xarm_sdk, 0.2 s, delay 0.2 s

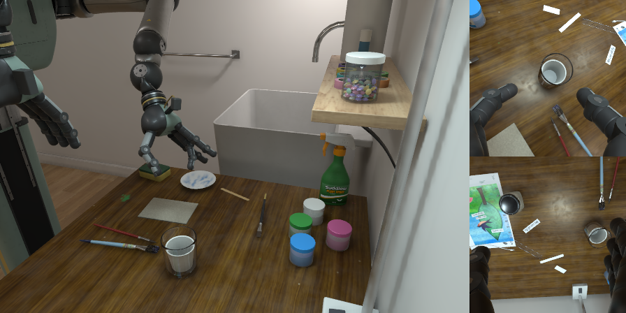R 531 -368 356, 0 0 -100, 0 100 0, 126, tips 0 -75 145, 23 74 147, 0 74 147, -23 74 147. L 628 -108 222, 48 -46 -75, -55 -82 16, 66, tips 0 42 145, 23 -99 132, 0 -41 146, -23 -99 132. Camera 969 -677 567, -29 85 -45, 95 31 -1
right.set_servo_cartesian([531.1, -367.7, 356.2, 179.9, -0.1, -180.0])
right.set_gripper_position(850)
right.move_thumb(0.0, -75.3, 145.1)
right.move_index(23.0, 73.6, 146.7)
right.move_middle(0.0, 73.6, 146.7)
right.move_ring(-23.0, 73.6, 146.7)
left.set_servo_cartesian([627.9, -108.4, 221.7, 168.2, -40.4, -26.1])
left.set_gripper_position(442)
left.move_thumb(0.0, 42.0, 144.9)
left.move_index(23.0, -99.4, 132.1)
left.move_middle(0.0, -41.3, 146.4)
left.move_ring(-23.0, -99.3, 132.1)

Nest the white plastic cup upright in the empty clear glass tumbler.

right.set_servo_cartesian([531.1, -367.8, 355.8, 180.0, -0.1, -180.0])
left.set_servo_cartesian([627.1, -108.0, 222.4, 168.2, -40.3, -26.2])
left.set_gripper_position(689)
left.move_thumb(0.0, 62.4, 145.0)
left.move_index(23.0, -103.5, 128.0)
left.move_middle(0.0, -59.6, 146.6)
left.move_ring(-23.0, -103.4, 128.0)
